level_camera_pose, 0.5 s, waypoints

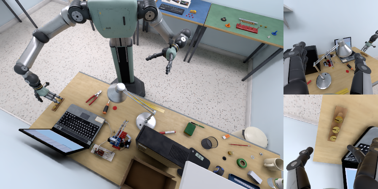R -744 973 461, 0 96 -27, 100 -1 -4, 94, tips 0 -59 145, 23 103 129, 0 53 146, -23 103 129. L 111 579 526, -67 7 -74, -73 13 67, 126, tips 0 76 145, 23 -74 147, 0 -74 147, -23 -74 147. Base. Camera 1073, 2 88 48, 100 -3 0
R314743365500596473600499496094t500500500i500500500m500500500r500500500 L528645382433507426427513567126t500500500i500500500m500500500r500500500 B500500500

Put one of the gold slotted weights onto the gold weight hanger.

R315745364489597476592501461061t500514500m500479500 L528645382433507426427514567126
